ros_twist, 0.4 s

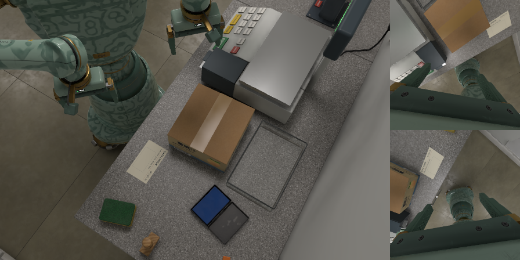R 455 -11 1115, 0 0 -100, 0 -100 0, 110. L 380 286 1170, 0 0 -100, 0 -100 0, 110. Camera 913 153 1900, -37 9 -92, 24 97 0

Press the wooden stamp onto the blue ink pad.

right_twist: {linear: {x: 0.005, y: -0.002, z: -0.107}, angular: {x: 0.00, y: 0.02, z: 0.00}}
right_gripper: {position: 0.110}
left_twist: {linear: {x: 0.006, y: -0.001, z: -0.107}, angular: {x: 0.01, y: 0.03, z: 0.00}}
left_gripper: {position: 0.110}
